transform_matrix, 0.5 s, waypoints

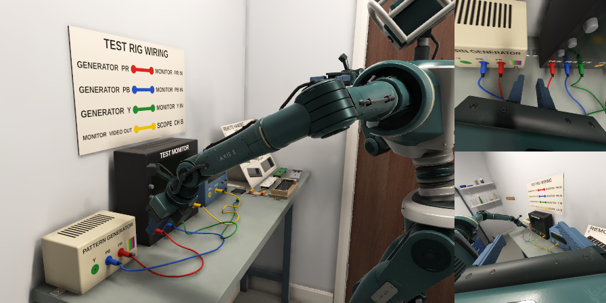R 380 -169 466, 28 96 -7, 96 -28 0, 110. L 458 601 90, 62 4 -79, 7 -100 1, 26. Base. Camera -155 1065 427, 63 -75 -19, -77 -64 1
right matrix: 0.017 0.961 0.276 0.380 0.067 -0.276 0.959 -0.169 0.998 0.002 -0.069 0.466; gripper: 0.110
left matrix: 0.783 0.072 0.617 0.458 0.060 -0.997 0.040 0.601 0.619 0.005 -0.786 0.090; gripper: 0.026
base: 0.000 0.000 0.000

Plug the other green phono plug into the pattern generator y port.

right matrix: 0.017 0.961 0.276 0.380 0.068 -0.277 0.959 -0.169 0.998 0.002 -0.070 0.466
left matrix: 0.721 -0.379 0.580 0.503 -0.288 -0.925 -0.247 0.402 0.630 0.010 -0.776 0.085
